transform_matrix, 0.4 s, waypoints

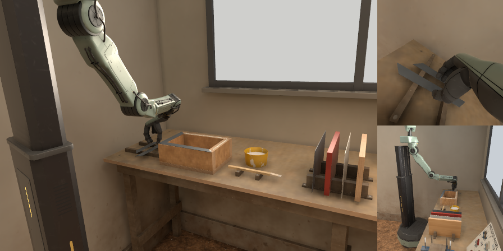R 558 328 66, -5 2 -100, -23 97 3, 37, tips 20 28 148, 31 84 150, 8 85 150, -13 48 79. Base. Camera -381 -963 580, 66 70 -27, 72 -69 -6
matrix: -0.973 -0.227 -0.048 0.558 -0.228 0.974 0.018 0.328 0.043 0.028 -0.999 0.066; gripper: 0.037; thumb: 0.020 0.028 0.148; index: 0.031 0.084 0.150; middle: 0.008 0.085 0.150; ring: -0.013 0.048 0.079
base: 0.000 0.000 0.000

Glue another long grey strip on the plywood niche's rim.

matrix: -0.973 -0.227 -0.047 0.557 -0.228 0.974 0.018 0.328 0.042 0.028 -0.999 0.046; thumb: 0.019 0.028 0.148; middle: 0.008 0.085 0.149; ring: -0.014 0.048 0.079
base: 0.000 0.000 0.001
